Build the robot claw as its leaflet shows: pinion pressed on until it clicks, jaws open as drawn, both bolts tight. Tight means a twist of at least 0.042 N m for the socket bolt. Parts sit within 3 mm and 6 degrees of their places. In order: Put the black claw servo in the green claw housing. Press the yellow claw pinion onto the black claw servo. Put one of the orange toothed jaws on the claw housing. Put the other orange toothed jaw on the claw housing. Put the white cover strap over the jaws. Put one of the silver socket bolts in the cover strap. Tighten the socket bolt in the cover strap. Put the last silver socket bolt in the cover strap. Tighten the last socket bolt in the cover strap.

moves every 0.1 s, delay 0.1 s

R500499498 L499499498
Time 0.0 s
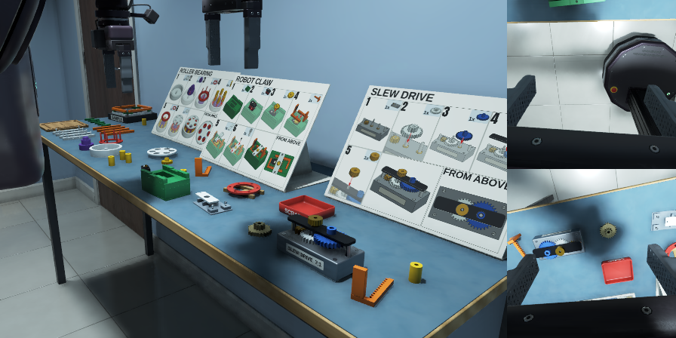C517 R492512433500600500446500584110e478428352 L427528490500600500554500416110e356446469

R500497498 L500497498
R499491499e500493502 L500491498e502491501
R499484499e501484503 L499483499e502483501
R500477498e500479502 L499477499e502478501
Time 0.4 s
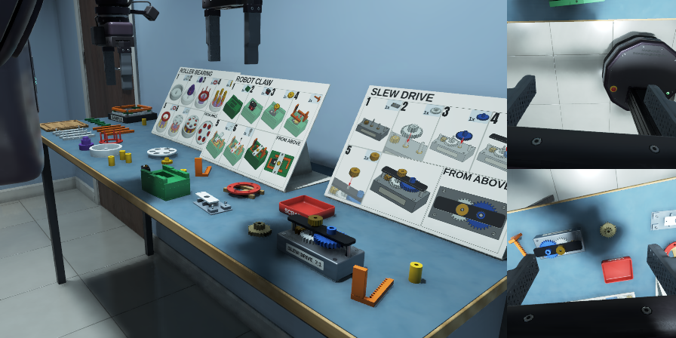C517 R492509433500600500446500584110e477427352 L427525490500600500554500416110e356445468

R500473498e498479501 L500473498e502477499
R499475498e498480502 L500475498e502478499
R499479498e499481502 L499478498e502479500
R499481498e500481503 L499480499e502480501
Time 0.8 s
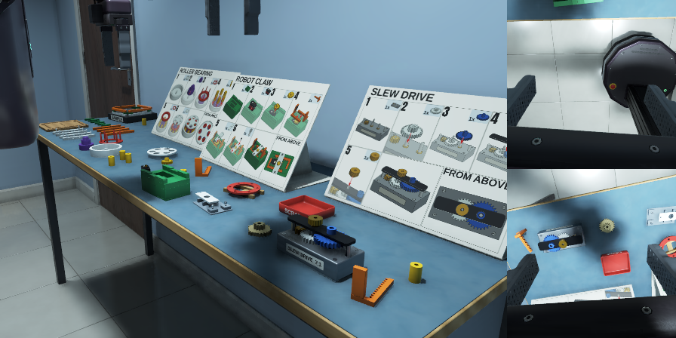C517 R492499432500600500446500584110e477417352 L427515490500600500554500416110e356435468

R500480499e501481503 L500480499e502480502
R500480498e501481503 L500480499e502480502
R500480498e500481502 L499479498e502479501
R499483498e502482503 L499482498e502481502
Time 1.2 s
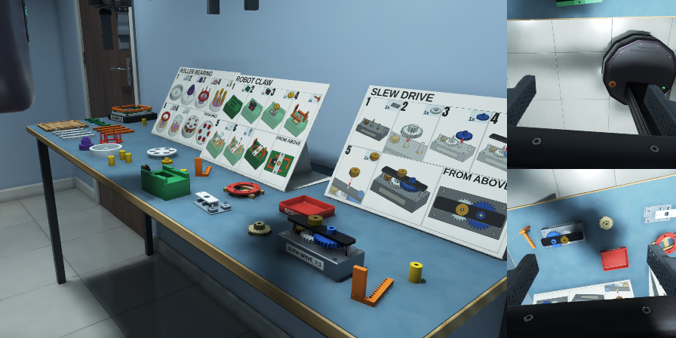C517 R492490433500600499446500584110e477409352 L427506490500600500554500416110e356426468

R499489498e503486503 L499489498e502485503
hold
hold
hold
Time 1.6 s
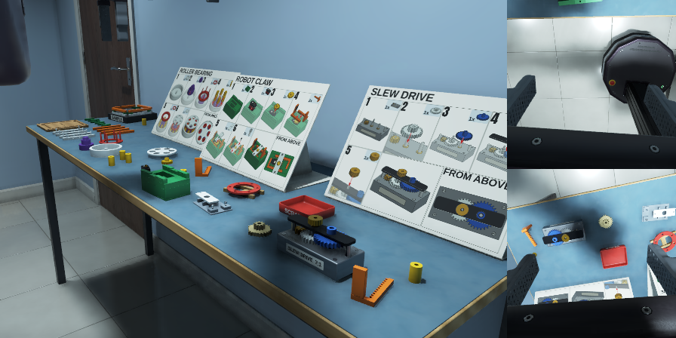C517 R492487432500600499446500584110e478402352 L427503490500600500554500416110e356420469

hold
hold
B500501500
B500503500
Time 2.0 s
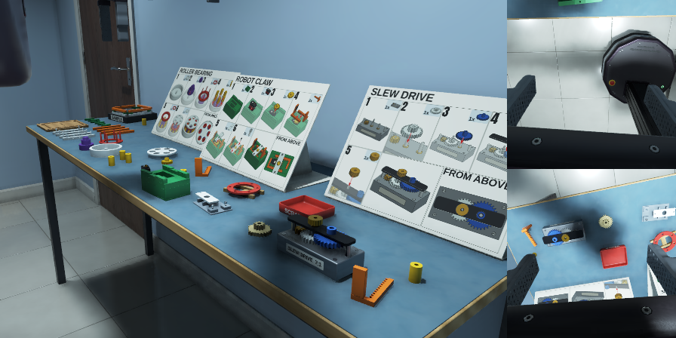C517 R492486433500600500446500584110e478403352 L427502490500600500554500416110e356421469

B500508500
B500512500
B500517499
B500521499
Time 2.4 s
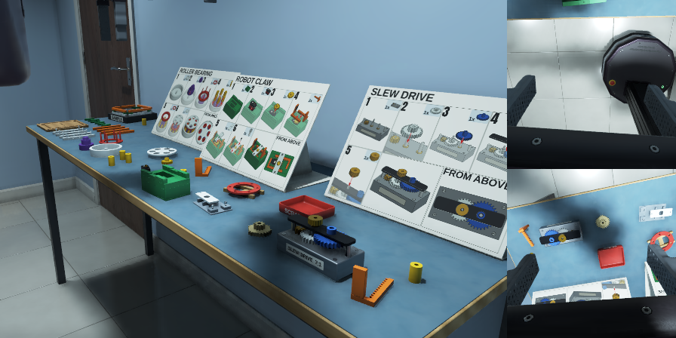C517 R490486435500600500446500584110e476403355 L425502493500600500554500416110e354421471

B500525499
B500528500
B500532499
B499536499
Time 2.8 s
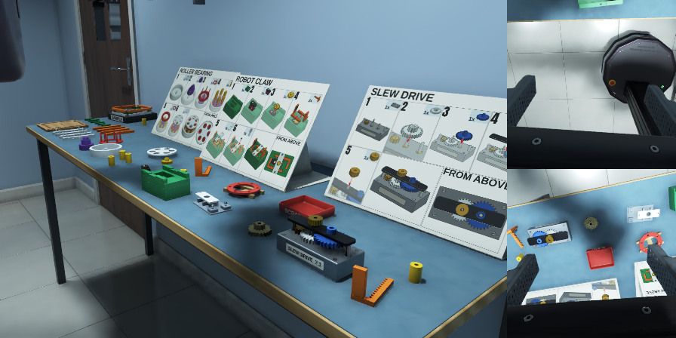C517 R484486445500600500446500584110e470403364 L419502503500600500554500416110e349421480

B499539499
B500542499
B500545499
B500548499
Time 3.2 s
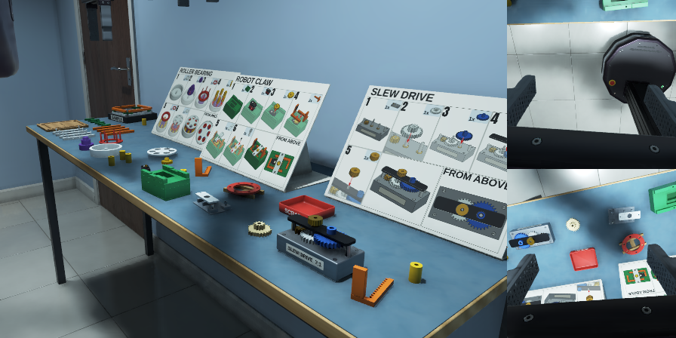C517 R474486460500600500446500584110e461403378 L410502517500600500554500416110e340421494

B500550499
B500552499
B500554498
B500556498
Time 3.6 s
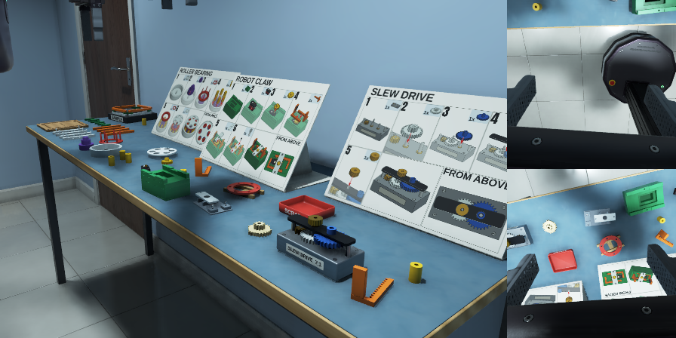C517 R462486478500600500447500585110e449403396 L399502536500600500554500416110e328421513

B499557499
B499558499
B500558498
B500558498
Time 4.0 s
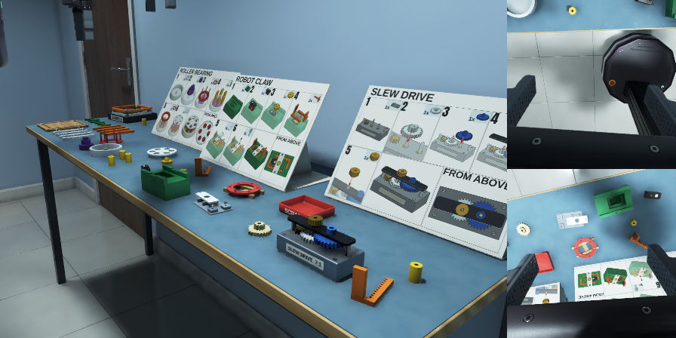C517 R449486499500600500447500585110e435403416 L385502557500600500553500415110e315421534

B500559499
B500559499
B500557498
B499557498
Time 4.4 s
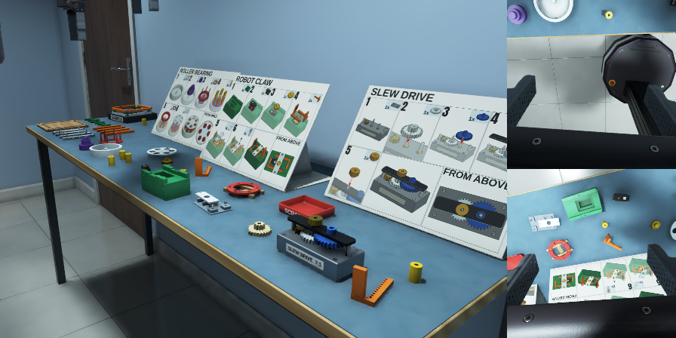C517 R436486521500600500447500585110e422403438 L372502579500600500553500415110e302421556

B499556499
B500554499
B500552499
B500549498
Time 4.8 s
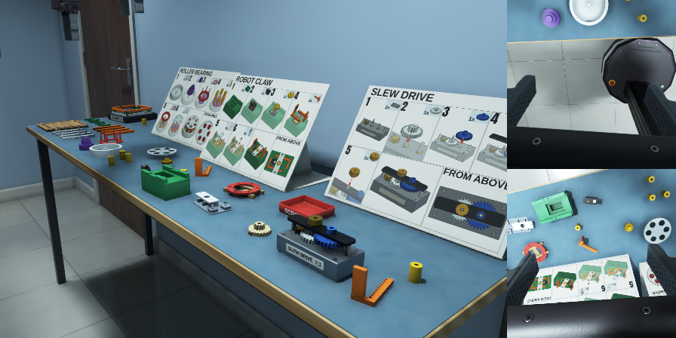C517 R423486541500600500448500585110e408402458 L360502600500600500552500415110e290421578

B500547498
B500545499
B500542499
B500538499
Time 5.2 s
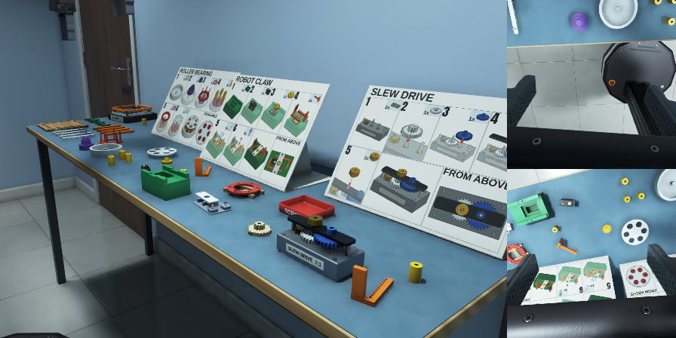C517 R413486558500600500448500586110e397402476 L350502617500600500552500415110e279421596

B499535499
B499532499
B500528499
B500524500
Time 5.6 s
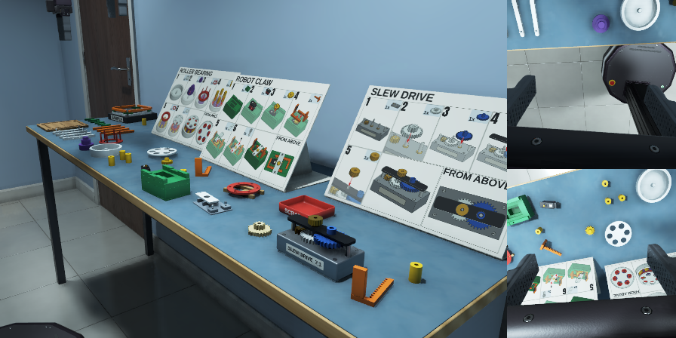C517 R405486570500600499448500586110e389402489 L342502630500600500552500414110e271421609

B500520500
B500516500
B500512499
B500507499
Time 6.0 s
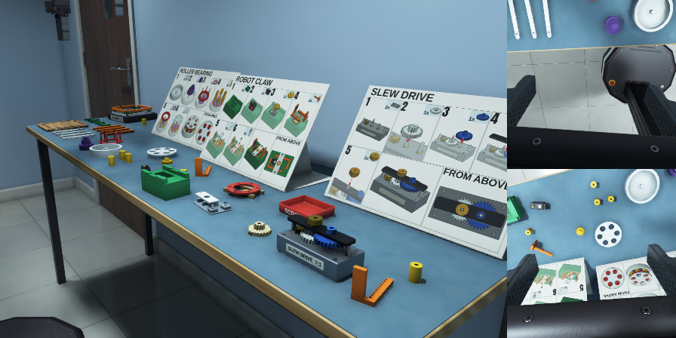C517 R401486578500600499448500586110e384402497 L338502637500600500552500414110e266420617

hold
hold
hold
hold
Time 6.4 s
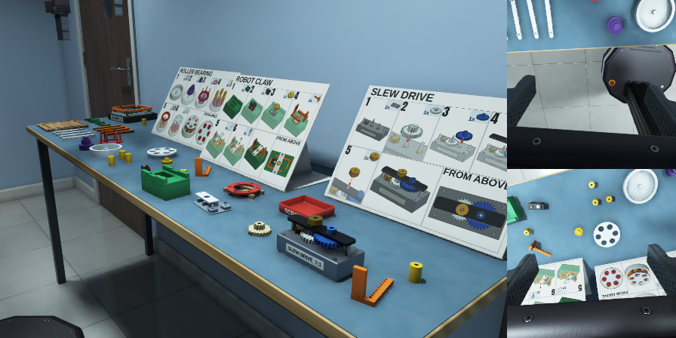C517 R400486578500600500449500586110e383402498 L338502637500600500552500414110e266420619

hold
hold
hold
hold
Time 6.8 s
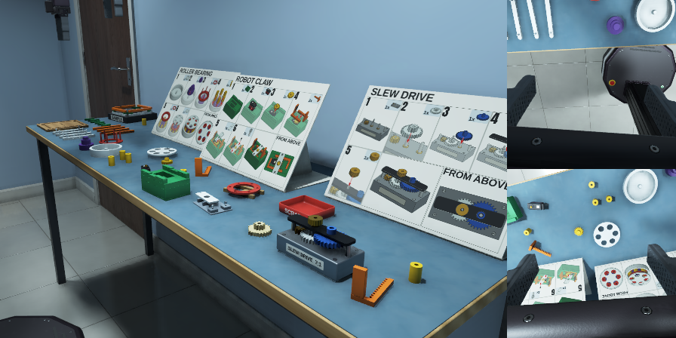C517 R400486578500600499449500586110e383403498 L338502638500600500552500414110e266421619

hold
hold
R503509493500510500460
R506520487500521500460
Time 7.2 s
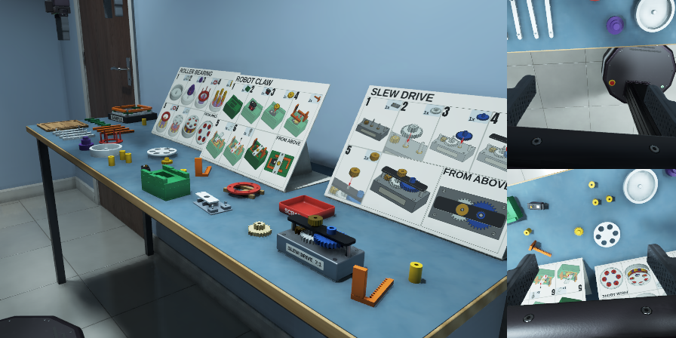C517 R400487578500600500450500587110e383403498 L338502638500600500552500414110e266421619

R509529482500529500460
R512534479500534500500
R512537477500536500500
R512537477500536500460
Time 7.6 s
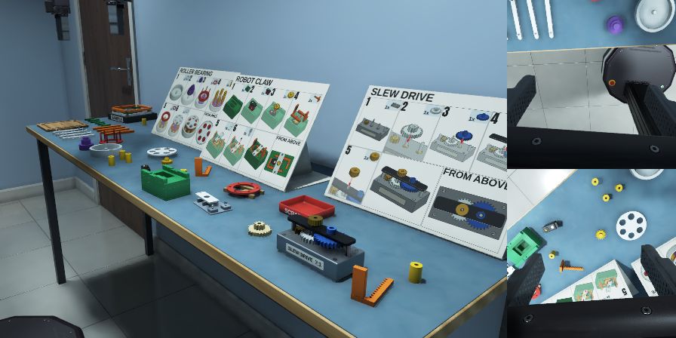C517 R405500571499600499494501600090e394407495 L338502638500600500552500414110e266421619

R511537478500536500460
R511537478500536499470
R512538477500536499500
R513538477500536500500
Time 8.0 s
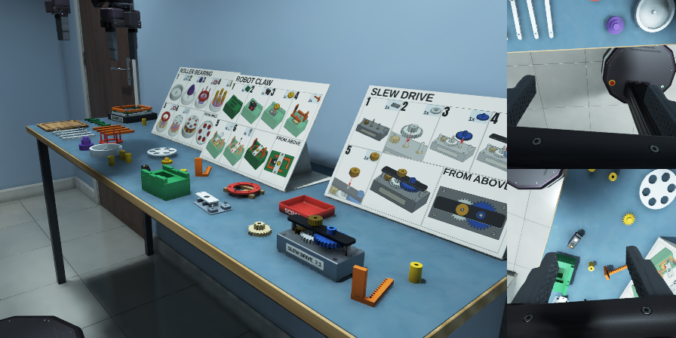C517 R410517562500600500548501588060e407416491 L338502638500600500552500414110e266421619

R513537477501536500500
R512537477501537499500
R511537478500537499500
R511536480500536500500e515524494
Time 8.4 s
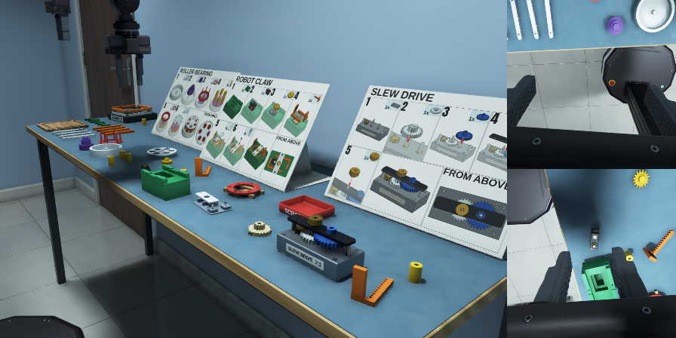C517 R416534552500600500587500549040e417427486 L338502638500600500552500414110e265421619

R510534482500536500500e517530491
R510533482500536500500e518535488
R509532483500536500500
R509530484500536499500
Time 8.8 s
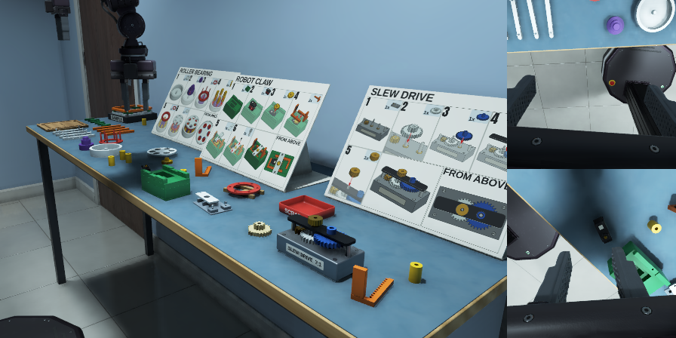C517 R421549545499600500600501496040e425439481 L338502638500600500552500414110e265421619

R507528486500536499500
R506528488500537499500
R506528489501537500500
R505528490501536500500
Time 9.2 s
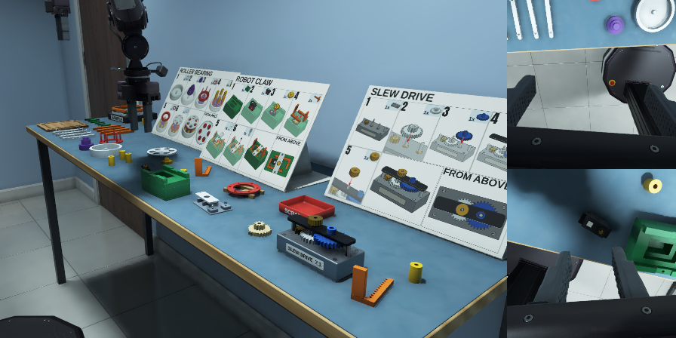C517 R425562540500600500582500443040e429451478 L338502638500600500552500414110e265421619

R505528491500534500500
R503528492500530500500
R502526494500522499500
R501521496500513499500e501522500
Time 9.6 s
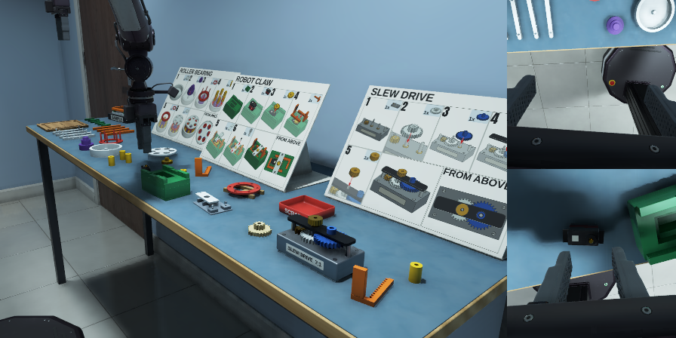C517 R427575536500600500546500411040e430462476 L338502638500600500552500414110e265421619

R500511498500506500500
R500503498
hold
hold
hold
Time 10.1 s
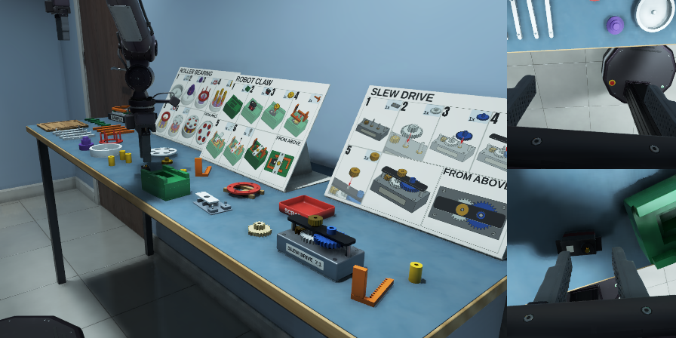C517 R427580536500600500539500408040e431467475 L338502638500600500552500414110e265421619

hold
R499499498
hold
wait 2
R499507502501500500484
